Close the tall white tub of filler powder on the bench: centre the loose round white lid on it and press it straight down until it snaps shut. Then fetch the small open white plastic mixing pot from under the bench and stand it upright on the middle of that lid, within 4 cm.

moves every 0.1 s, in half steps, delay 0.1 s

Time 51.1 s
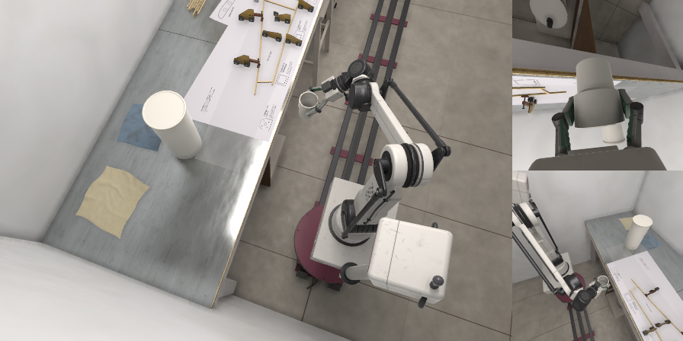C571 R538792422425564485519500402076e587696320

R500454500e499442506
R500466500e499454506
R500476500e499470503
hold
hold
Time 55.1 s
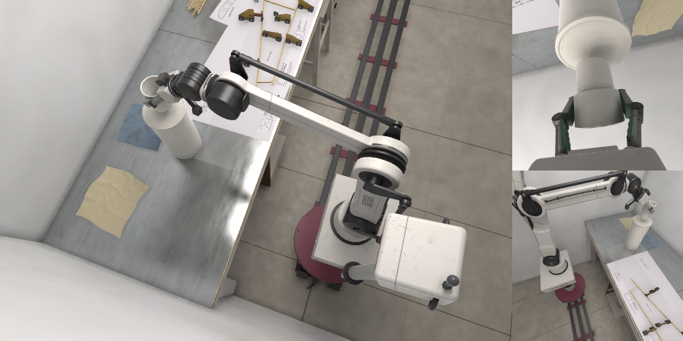C571 R409716391430564531459500409076e568687318

hold
hold
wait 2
R500500500
R500504500
R500508500
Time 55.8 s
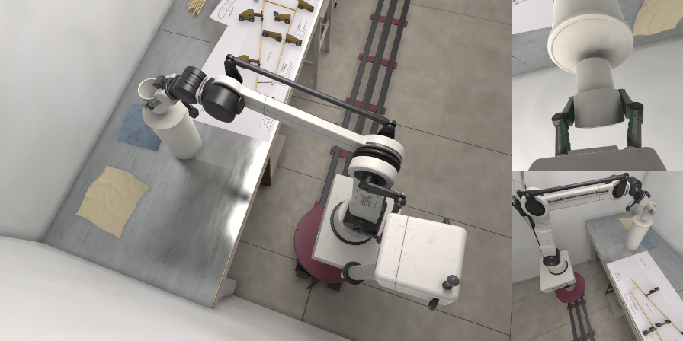C571 R406720391430564532458500409076e566688319

R500510500
R502512499
R502512499
R500512500
R500512500
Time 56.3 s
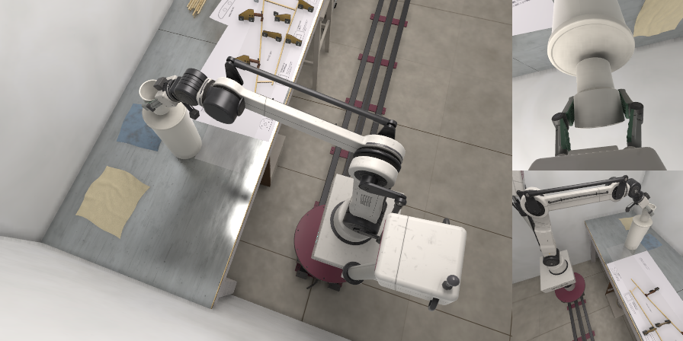C571 R406722391430564532458500409076e566688319

R500512500
R500512500
R500512500
R500512500
R500512500
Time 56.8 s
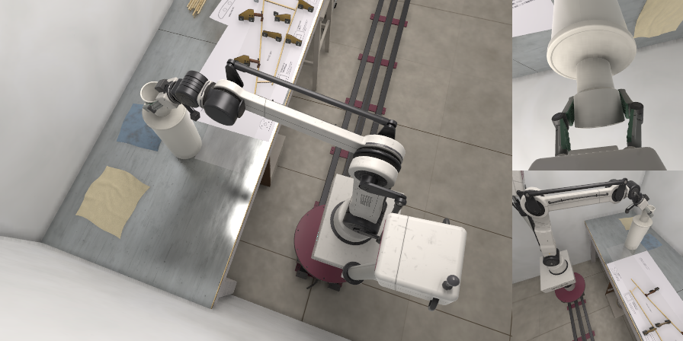C571 R406725391430564532458500409076e566688319

R500500500
hold
hold
hold
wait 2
R500500500500500500530
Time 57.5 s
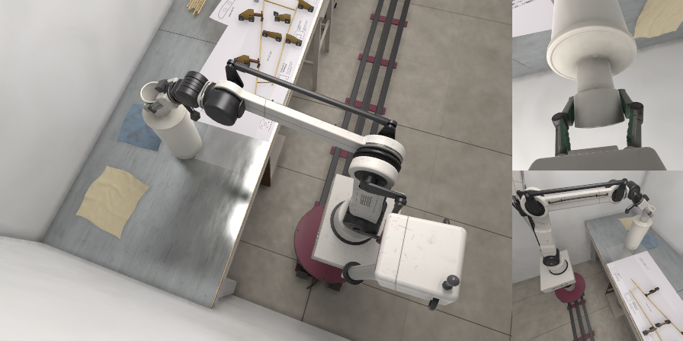C571 R406725391430564532458500409076e566688319

hold
hold
hold
hold
hold
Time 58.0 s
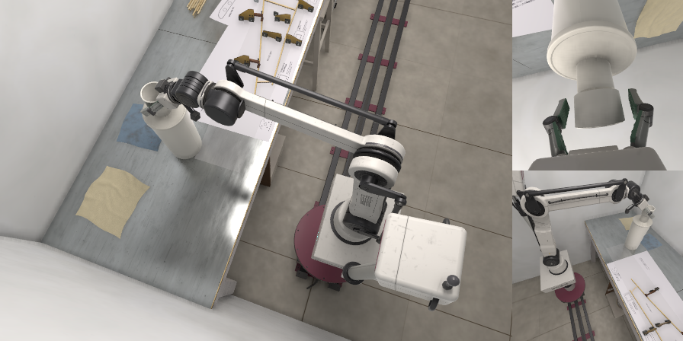C571 R406725391430564532458500409106e566688319

R502498499
R514486495
R530468487
R554444476
R574424467
R583416463
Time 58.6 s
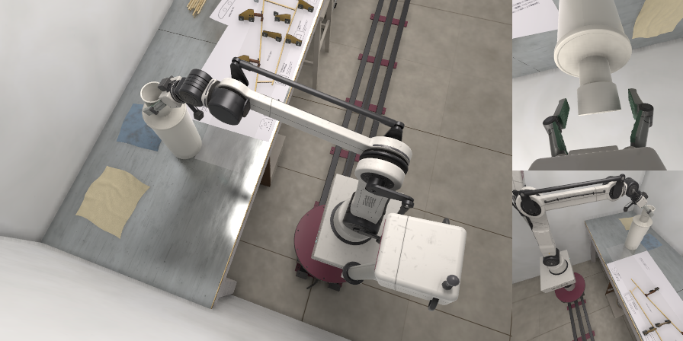C571 R411719389431564532458500409106e569687317

R582416464
R569428470
R555442475
R536462482
hold
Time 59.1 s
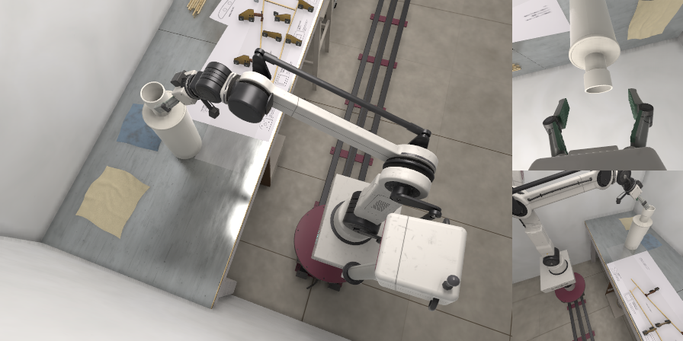C571 R424705383431564532458500409106e583685311

hold
hold
hold
hold
hold
